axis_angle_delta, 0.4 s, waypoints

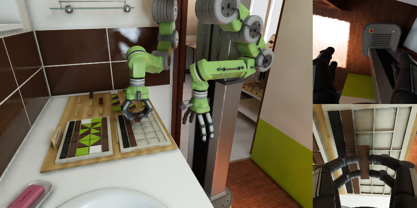R 354 79 55, 7 -1 -100, -98 18 -7, 17, tips 18 -18 130, 18 15 130, -18 15 130, -18 -17 131. L 125 200 6, 0 0 -100, 0 -100 0, 126, tips 18 74 147, 18 -74 147, -18 -74 147, -18 74 147. Base. Camera 582 801 456, -37 -83 -41, -91 41 -2

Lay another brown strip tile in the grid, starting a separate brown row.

right position: -4.4 9.9 -0.6; rotation: 0.71 -0.70 -0.02 1.2; gripper: 0.2; thumb: 0.0 0.1 0.0; index: 0.0 -0.5 -0.2; middle: 0.0 -0.6 -0.3; ring: 0.0 0.9 -0.5
left position: 0.0 0.0 0.0
